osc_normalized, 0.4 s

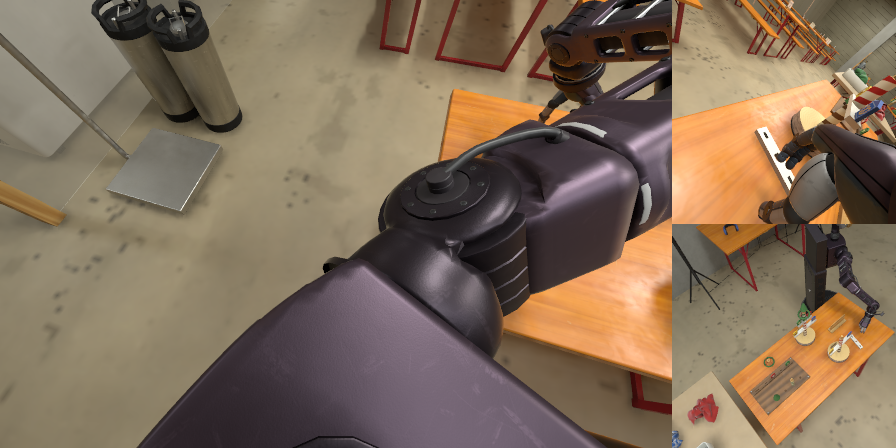R 18 -671 86, 1 0 -100, -79 -61 0, 44, tips 13 11 104, 20 67 105, 5 68 105, -8 34 55, -18 33 50. Base. Head -50 65. Camera 88 -50 516, 27 -32 -91, -77 -64 0

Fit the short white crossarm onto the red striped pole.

[-0.279, -0.153, -0.065, -0.001, 0.001, -0.428, -0.10, 0.000, 0.000, 0.000, 0.000, 0.000, 0.000, 0.000, 0.000, 0.000, 0.000, 0.000, 0.000, 0.000, 0.000, 0.000, 0.000, 0.000, 0.000, 0.000, 0.000]
